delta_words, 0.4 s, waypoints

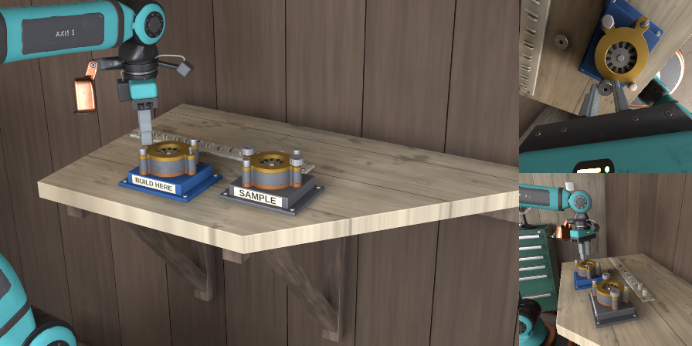R -230 623 1540, 0 100 0, 21 0 -98, 24. Camera 712, -1 42 91, 100 2 0

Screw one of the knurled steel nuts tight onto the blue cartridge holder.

R down 1 cw 41 close 12
